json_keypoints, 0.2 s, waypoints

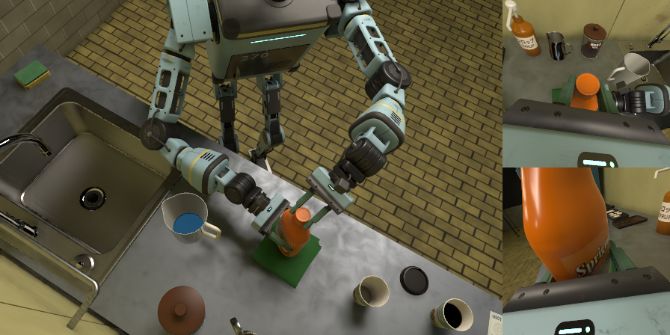R 697 -84 116, 80 59 -11, 59 -81 0, 73. L 682 -98 257, 34 -75 -57, -91 -41 0, 38. Camera 913 -360 1138, -40 18 -90, 26 96 8
{"right": {"points": [600.3, -154.7, 128.6, 669.1, -46.7, 115.6, 724.0, -121.7, 115.9]}, "left": {"points": [641.5, -8.6, 324.9, 655.6, -110.6, 256.6, 708.8, -86.3, 256.4]}}

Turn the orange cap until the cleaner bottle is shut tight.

{"right": {"points": [599.4, -155.9, 125.2, 671.1, -51.9, 112.2, 720.3, -119.0, 112.4]}, "left": {"points": [641.5, -8.9, 325.0, 660.1, -108.8, 256.6, 704.4, -88.5, 256.5]}}
